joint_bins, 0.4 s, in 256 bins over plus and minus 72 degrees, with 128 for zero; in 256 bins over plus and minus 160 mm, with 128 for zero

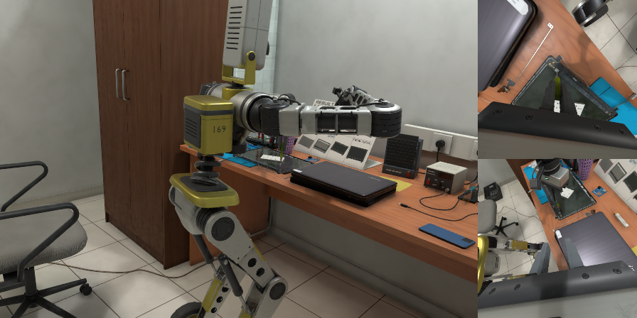R joints 98 54 -90 118 -60 54 -32, 379 -55 997, 0 71 -71, 100 0 0, 30. L joints 74 52 -76 115 -99 97 104, 394 206 860, 0 3 -100, -67 75 2, 10. Torso joints 341. Base. Camera -632 -1185 1320, 48 83 -29, 87 -49 4

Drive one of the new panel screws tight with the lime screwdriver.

128 128 128 128 128 128 128 69 129 129 126 129 128 127 36 0 128 128 128 128
